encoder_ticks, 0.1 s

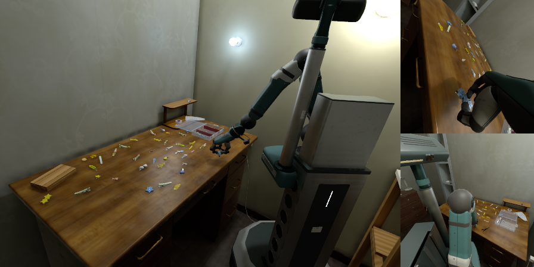R joints -74 14 140 -14 -16, 172 416 783, 18 3 -98, 6 100 4, 4, tips 18 32 106, 19 58 107, 7 44 66. Torso joints 484. Base. Camera -823 637 1342, 91 -10 -41, -8 -99 8
1204,2206,3641,1885,1869,4,18,32,106,19,58,107,7,44,66,484,0,0,2048

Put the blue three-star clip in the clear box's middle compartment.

1204,2203,3640,1889,1869,2,18,33,106,19,56,107,7,44,68,484,0,0,2048
